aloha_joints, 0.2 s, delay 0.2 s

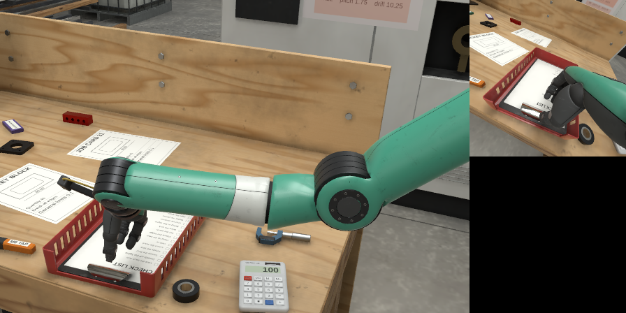R joints -15 44 48 -38 -87 104, 830 59 894, 23 3 -97, 9 -100 -1, 35, tips 22 29 154, 30 85 155, 5 84 154. Camera 298 840 1555, 31 -84 -44, -93 -36 4
[-0.257, 0.769, 0.841, -0.665, -1.515, 1.823, 0.29, 0.022, 0.029, 0.154, 0.030, 0.085, 0.155, 0.005, 0.084, 0.154]

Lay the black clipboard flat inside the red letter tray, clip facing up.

[-0.261, 0.719, 1.071, -0.669, -1.662, 1.713, 0.30, 0.022, 0.030, 0.154, 0.030, 0.084, 0.155, 0.005, 0.085, 0.154]
